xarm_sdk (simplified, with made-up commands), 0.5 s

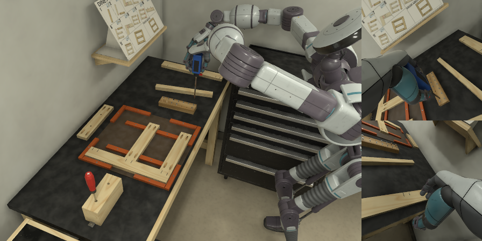R 678 -701 110, 6 3 -100, 86 51 6, 69, tips 21 13 153, 30 103 154, 6 103 154. L 663 -248 281, 1 -1 -100, -97 26 -1, 35, tips 23 -31 153, 29 -87 155, 5 -86 154. Base. Camera 613 1142 1154, 7 -74 -66, -99 -11 3
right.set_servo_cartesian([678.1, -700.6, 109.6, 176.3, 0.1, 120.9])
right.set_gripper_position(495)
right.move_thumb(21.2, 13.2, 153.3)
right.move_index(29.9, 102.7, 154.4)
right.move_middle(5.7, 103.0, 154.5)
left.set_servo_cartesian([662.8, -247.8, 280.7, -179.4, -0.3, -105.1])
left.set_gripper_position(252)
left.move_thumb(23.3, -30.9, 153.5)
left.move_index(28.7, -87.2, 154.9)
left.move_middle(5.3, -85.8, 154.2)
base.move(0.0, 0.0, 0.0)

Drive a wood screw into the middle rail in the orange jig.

right.set_servo_cartesian([678.9, -699.5, 110.0, 176.4, 0.1, 120.9])
right.move_thumb(21.2, 13.3, 153.4)
right.move_index(29.9, 102.5, 154.4)
right.move_middle(5.7, 103.4, 154.5)
left.set_servo_cartesian([672.2, -229.6, 236.5, -179.4, -0.8, -105.2])
left.set_gripper_position(142)
left.move_thumb(24.7, -66.1, 142.1)
left.move_index(29.4, -63.2, 147.8)
left.move_middle(5.9, -74.0, 150.5)
base.move(0.1, -0.1, 0.0)
